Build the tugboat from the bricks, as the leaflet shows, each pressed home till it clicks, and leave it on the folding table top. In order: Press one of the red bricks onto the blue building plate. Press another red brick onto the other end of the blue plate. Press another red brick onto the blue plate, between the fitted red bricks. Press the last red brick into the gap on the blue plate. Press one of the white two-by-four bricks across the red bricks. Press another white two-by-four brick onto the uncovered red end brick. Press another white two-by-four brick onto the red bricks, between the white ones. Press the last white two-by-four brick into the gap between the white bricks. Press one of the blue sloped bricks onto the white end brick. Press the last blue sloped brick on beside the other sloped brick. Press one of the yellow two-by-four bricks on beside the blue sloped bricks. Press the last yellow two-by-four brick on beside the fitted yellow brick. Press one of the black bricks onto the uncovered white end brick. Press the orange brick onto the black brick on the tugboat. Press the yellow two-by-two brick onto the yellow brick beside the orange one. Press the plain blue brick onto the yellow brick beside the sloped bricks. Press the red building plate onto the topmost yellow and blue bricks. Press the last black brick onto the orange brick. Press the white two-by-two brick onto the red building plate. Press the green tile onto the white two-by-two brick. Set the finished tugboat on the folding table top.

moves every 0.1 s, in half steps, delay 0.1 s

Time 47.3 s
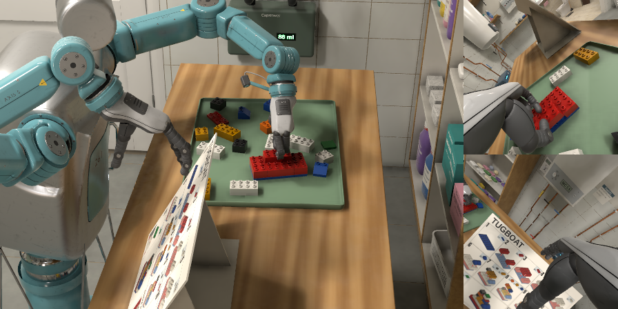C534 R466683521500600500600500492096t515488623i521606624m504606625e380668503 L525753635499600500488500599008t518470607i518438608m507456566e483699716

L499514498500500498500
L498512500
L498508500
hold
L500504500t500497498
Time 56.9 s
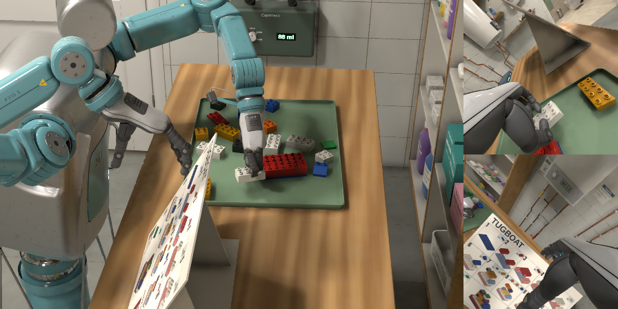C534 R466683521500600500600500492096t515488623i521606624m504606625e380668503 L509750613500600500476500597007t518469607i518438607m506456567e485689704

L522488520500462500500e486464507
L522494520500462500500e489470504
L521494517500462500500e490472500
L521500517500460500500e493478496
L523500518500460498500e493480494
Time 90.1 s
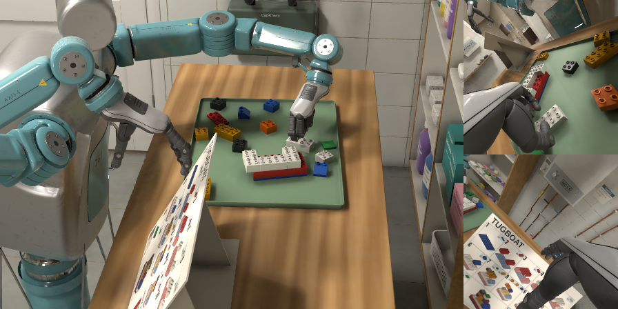C534 R466683521500600500600500492096t515488623i521606624m504606625e380668503 L540756656500600500548500588015t518474607i517432608m507457574e489704698

L500516500
L500510500
hold
L500502500
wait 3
Lt500495500i501506500
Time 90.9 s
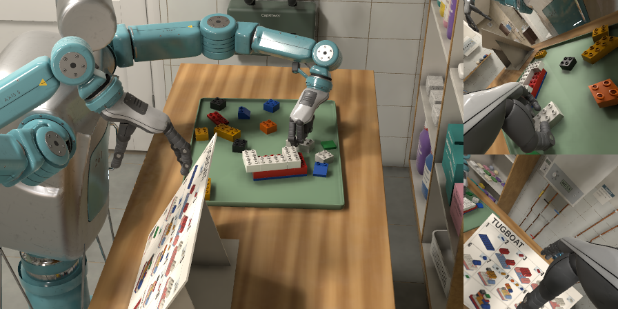C534 R466683521500600500600500492096t515488623i521606624m504606625e380668503 L540758657500600500548500588015t518474607i517432608m507457574e489705698

hold
hold
Lt500501499i500501499
Lt500499498i500503498
Lt500496497i501505497m500500497
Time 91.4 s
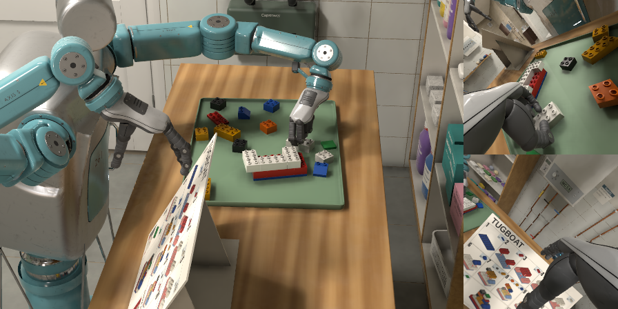C534 R466683521500600500600500492096t515488623i521606624m504606625e380668503 L540758657500600500548500587010t518472607i518437608m507457574e489705698

Lt500495498i501506498
Lt500501501i500499501m500500501
Lt500499500i500501500
Li500502499m500500499
Lt500497499i500503499m500500497
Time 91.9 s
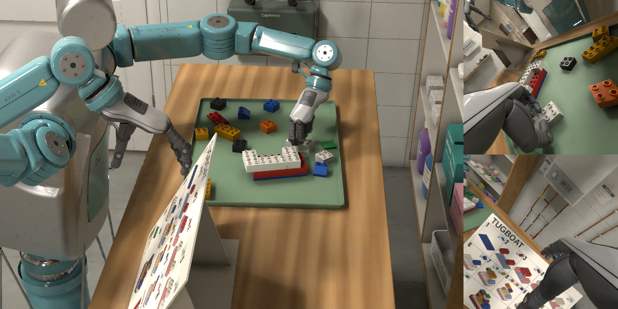C534 R466683521500600500600500492096t515488623i521606624m504606625e380668503 L540758657500600500548500587008t517470606i518438607m507457573e489705698

hold
Lm500500497
Lm500500497
L500498500
L500492500
L497480495500496500500
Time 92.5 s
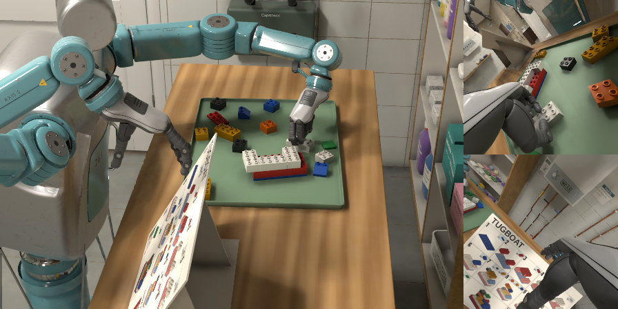C534 R466683521500600500600500492096t515488623i521606624m504606625e380668503 L540758657500600500548500587007t517470607i518438608m507457568e489705698

L490468489500490500500
L482460479500482500500e489466538
L471460468500474500500
L463460458500468500500
L461462456498464501500m500499499
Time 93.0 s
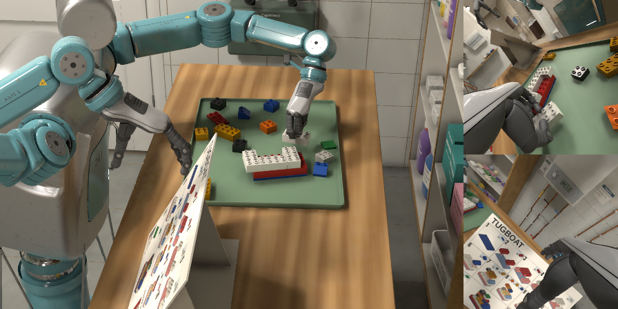C534 R466683521500600500600500492096t515488623i521606624m504606625e380668503 L535749651500600501534499594007t517469606i518438608m507457568e486697709

L461466456498464501500i501504498m500499498
L461476456498464500500t501497498i501505498
L461486456498466500500m500500497e482466523
L463492458498466500500t500496498i501506497m500500497
L468498463500470500500
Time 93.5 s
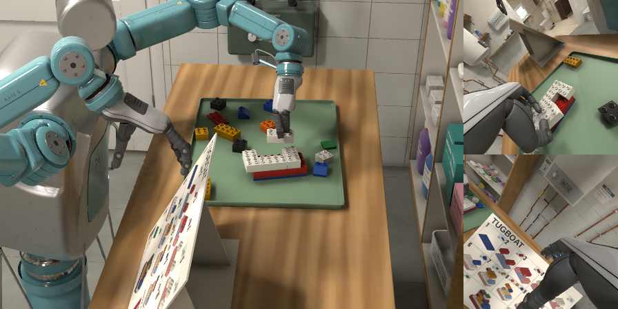C534 R466683521500600500600500492096t515488623i521606624m504606625e380668503 L526742640501600500505500600008t518469606i518438608m507456566e481690716

L475508474500478502500m500499499
L485512484498486501500t500494498i501507497m500499499
Lt500495498
Lt500497498i501505498
Lt500498498i501504498m500501502
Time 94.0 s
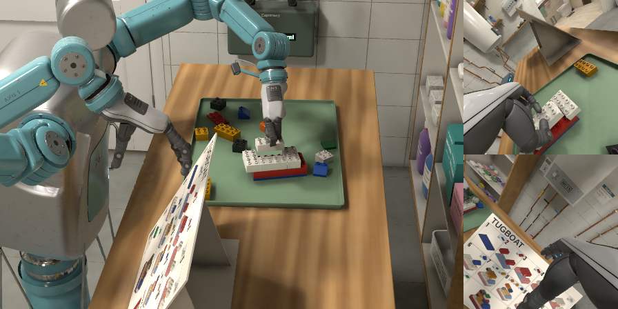C534 R466683521500600500600500492096t515488623i521606624m504606625e380668503 L521744634500600499488501599008t518469607i518438608m507455563e480686717

Lm500501503
hold
Lm500500502
hold
hold
L500508500500500508500
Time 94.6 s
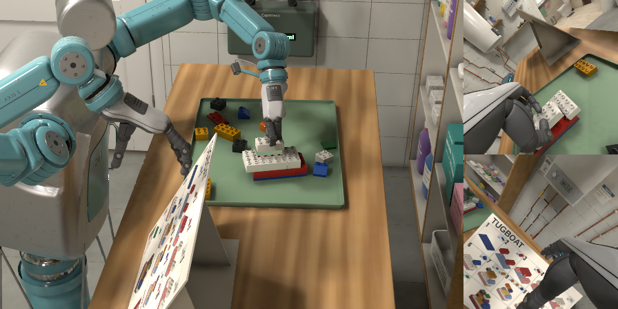C534 R466683521500600500600500492096t515488623i521606624m504606625e380668503 L521744634500600499488501599008t518469607i518438608m507456566e480686717

L502518500499502514500
L502518500498502510500
L502512500
L502504500
L504502501
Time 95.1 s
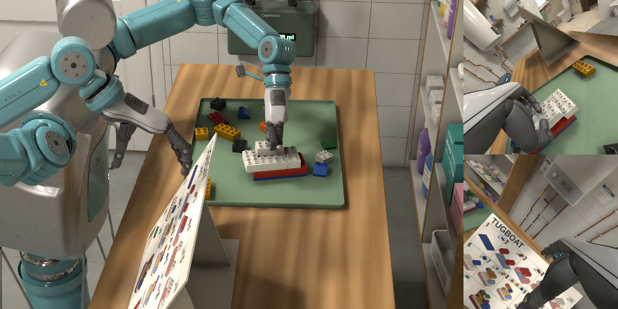C534 R466683521500600500600500492096t515488623i521606624m504606625e380668503 L521747634494600498489501599008t518469607i518438608m507456566e481690716

L504500499
L504500499
L502502500500500498500
L500504500501500494500
L498506500502500492500
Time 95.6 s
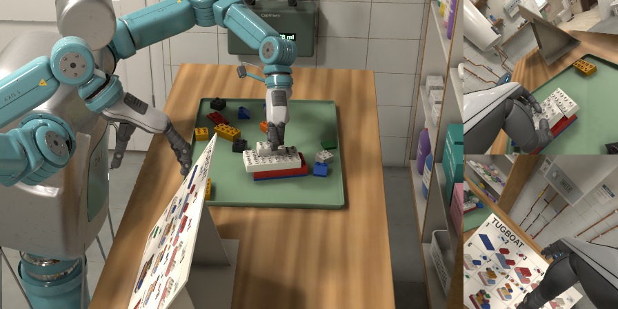C534 R466683521500600500600500492096t515488623i521606624m504606625e380668503 L521747634494600498489501599008t518469607i518438608m507456566e481690716

L498506500501500494500
L498508500499500494500
L496512499
L498514500500500498500e501494496
L499514498e501496496
